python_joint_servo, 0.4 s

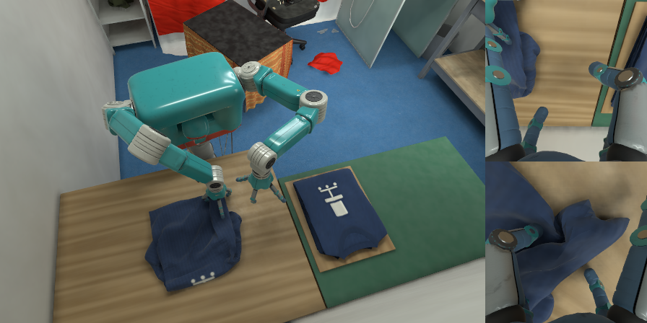R joints 125 13 -129 103 -49 32 173, 364 -26 19, -4 0 -100, 13 99 -1, 73, tips 0 -43 123, 96 0 108, 0 44 123, -93 0 112. L joints 99 44 -72 93 -82 92 -163, 486 109 217, 9 -1 -100, -61 79 -6, 73, tips 0 43 124, 92 0 112, 0 -44 123, -93 0 111. Torso joints 373. Base. Camera 834 -116 1132, -46 20 -86, 41 91 0
right.servo_j([2.188, 0.231, -2.258, 1.790, -0.852, 0.557, 3.017])
right.gripper.move(0.073)
right.move_thumb(0.000, -0.043, 0.123)
right.move_index(0.096, 0.000, 0.108)
right.move_middle(0.000, 0.044, 0.123)
right.move_ring(-0.093, 0.000, 0.112)
left.servo_j([1.725, 0.768, -1.256, 1.615, -1.425, 1.607, -2.842])
left.gripper.move(0.073)
left.move_thumb(0.000, 0.043, 0.124)
left.move_index(0.092, 0.000, 0.112)
left.move_middle(0.000, -0.044, 0.123)
left.move_ring(-0.093, 0.000, 0.111)
torso.move(0.373)
base.move(0.000, 0.000, 0.000)

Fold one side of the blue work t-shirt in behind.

right.servo_j([2.184, 0.225, -2.262, 1.788, -0.854, 0.550, 3.019])
right.move_thumb(0.000, -0.043, 0.122)
right.move_index(0.096, 0.000, 0.109)
right.move_ring(-0.096, 0.000, 0.108)
left.move_index(0.096, 0.000, 0.108)
left.move_ring(-0.096, 0.000, 0.108)
